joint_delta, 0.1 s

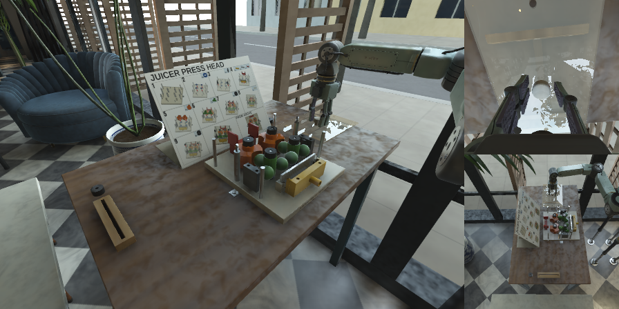R joints 81 98 -90 89 -81 91 107, 679 -324 44, 0 0 -100, 99 -14 0, 46. Torso joints 611. Base. Camera 273 478 422, 64 -55 -54, -66 -75 -1

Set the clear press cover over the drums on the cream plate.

R500500500500500500500475
